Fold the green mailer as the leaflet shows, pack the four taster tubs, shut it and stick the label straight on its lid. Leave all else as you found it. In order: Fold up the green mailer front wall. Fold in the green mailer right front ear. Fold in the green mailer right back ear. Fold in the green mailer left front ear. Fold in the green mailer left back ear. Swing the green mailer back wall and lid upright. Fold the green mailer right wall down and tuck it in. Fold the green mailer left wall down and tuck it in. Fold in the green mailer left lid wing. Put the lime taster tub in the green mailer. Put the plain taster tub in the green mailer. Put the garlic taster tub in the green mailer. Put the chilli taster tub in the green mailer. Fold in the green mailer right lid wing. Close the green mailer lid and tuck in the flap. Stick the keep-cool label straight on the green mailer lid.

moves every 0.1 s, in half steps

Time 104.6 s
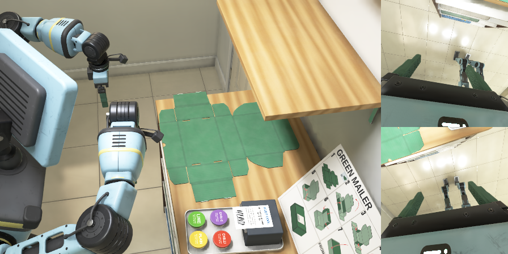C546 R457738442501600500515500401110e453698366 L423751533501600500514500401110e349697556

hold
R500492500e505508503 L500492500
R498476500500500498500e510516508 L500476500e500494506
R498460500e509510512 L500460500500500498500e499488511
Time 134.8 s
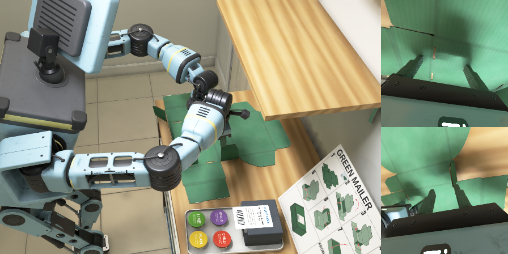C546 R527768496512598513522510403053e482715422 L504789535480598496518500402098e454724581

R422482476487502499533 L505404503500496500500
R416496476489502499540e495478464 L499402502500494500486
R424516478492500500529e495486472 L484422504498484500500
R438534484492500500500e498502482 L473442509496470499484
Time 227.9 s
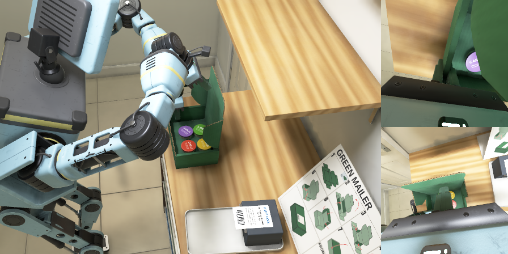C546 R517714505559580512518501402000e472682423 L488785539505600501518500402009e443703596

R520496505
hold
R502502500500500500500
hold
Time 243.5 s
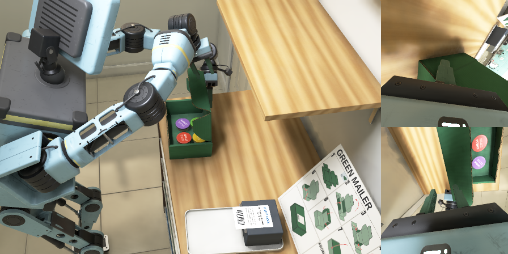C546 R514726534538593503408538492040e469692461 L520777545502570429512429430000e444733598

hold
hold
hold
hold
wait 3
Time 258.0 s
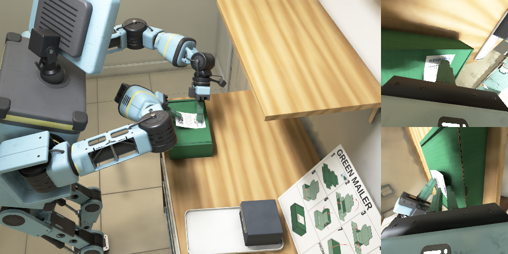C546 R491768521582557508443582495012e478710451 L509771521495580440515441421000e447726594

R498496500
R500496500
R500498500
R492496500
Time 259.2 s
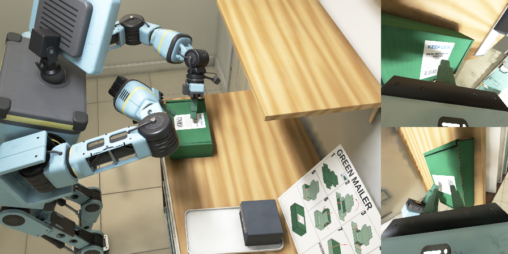C546 R484759514572569509431572493029e479703438 L503767520495580440515442420000e444724599

R522486408502496526510 L481518499
R522486408502496526500 L494526500
R522486408504496526509 L498524500
R523486410504496526500 L498514500
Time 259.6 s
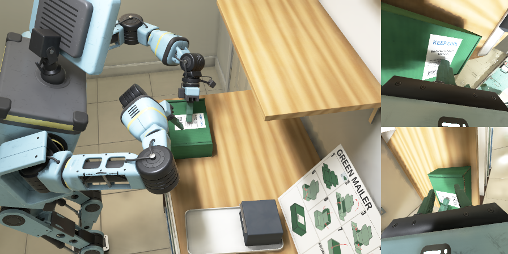C546 R489755491555583514417556493050e479704409 L499771520495580440515442420000e443725601

R522484408502496526510e464502381 L498506500
R522484408502496526500 L492490500500500502500
R520484417502498524500 L481472499
R512490448501498514500 L462472495
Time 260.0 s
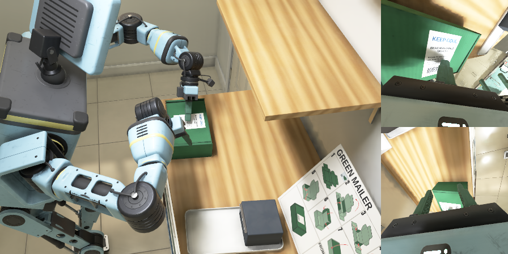C546 R493752471537591517408539491060e470706384 L497768520495580440516442420000e442724602

L447488495
L458508498
L481520499
L493528498e497506503
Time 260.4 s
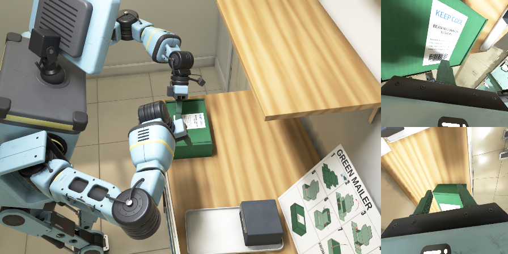C546 R494751469536592518408537491060e469707382 L489769519495580441516442420000e438724606

L498526499
L498516500
hold
hold
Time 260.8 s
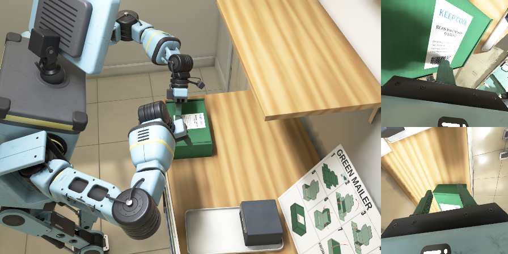C546 R494751469536592518408538491060e469706382 L489771519495580440515441420000e438725606

L498510500500500502500
hold
L499490502
L500454508
L501428522502500500515
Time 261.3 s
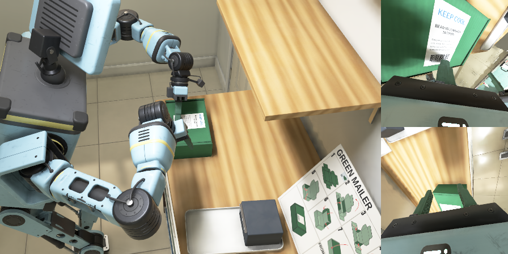C546 R494751469536592518408537491060e469706382 L489767520495580440516441420000e438723607

L503430547505500495500
L504442565506500492527
L504450575508500492500e466468529
L505452579508502492516e466470527
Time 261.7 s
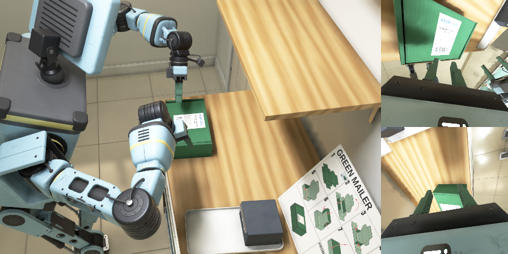C546 R494751469536592518408538491060e469706382 L489754533499583444513444418030e432716612

L505452579509502494500e465476525
L505452579509500494516e467480523
L505452579508500492500e468480520
L503464563507500494500
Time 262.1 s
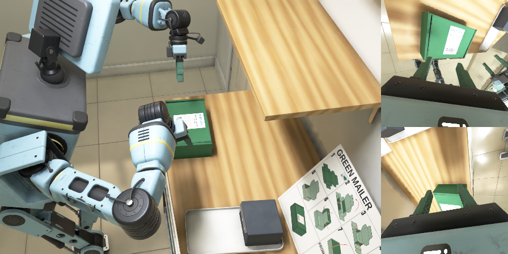C546 R494751469536592518408538491060e469706382 L490743550504586449509449415060e424712617

L501482529
L501498506
hold
hold
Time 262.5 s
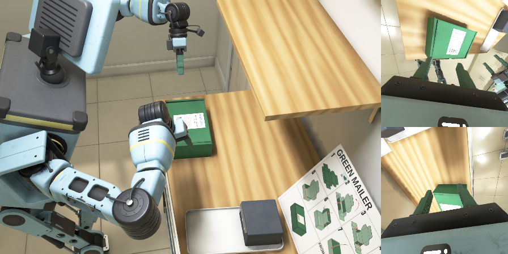C546 R494751469536592518408538491060e469706382 L491741554505587450508450414060e423711618

hold
hold
hold
hold
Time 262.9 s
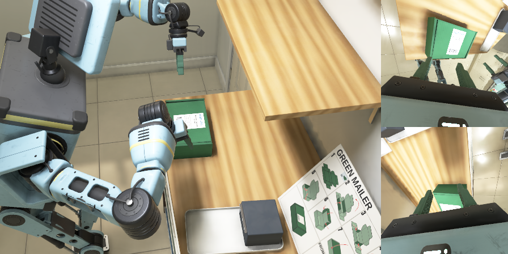C546 R494751469536592518408538491060e469706382 L491741554505587450509450414060e423711618

hold
hold
hold
hold
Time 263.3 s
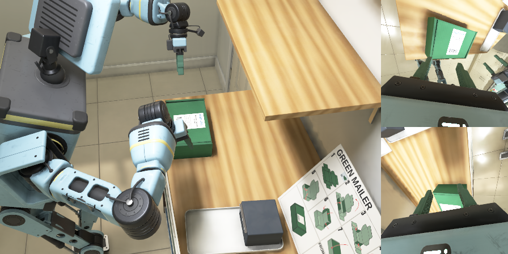C546 R494751469536592518408538491060e469706382 L491741554505587450509450414060e423711618

done
